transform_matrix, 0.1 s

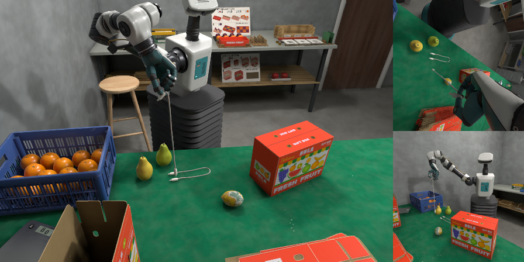R 409 -502 415, 62 -30 -73, -22 82 -52, 0, tips 16 36 106, 18 58 108, 6 45 64, -10 43 56, -22 42 51. Base. Camera 1006 -974 781, -58 60 -55, 72 70 0
matrix: -0.756 -0.219 0.618 0.409 -0.483 0.823 -0.299 -0.502 -0.443 -0.524 -0.727 0.415; gripper: 0.000; thumb: 0.016 0.036 0.106; index: 0.018 0.058 0.108; middle: 0.006 0.045 0.064; ring: -0.010 0.043 0.056; little: -0.022 0.042 0.051
base: 0.000 0.000 0.000

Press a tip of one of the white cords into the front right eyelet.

matrix: -0.756 -0.221 0.616 0.409 -0.484 0.823 -0.299 -0.502 -0.441 -0.524 -0.729 0.415; thumb: 0.017 0.040 0.104; index: 0.019 0.054 0.106; ring: -0.010 0.042 0.057; little: -0.021 0.041 0.051
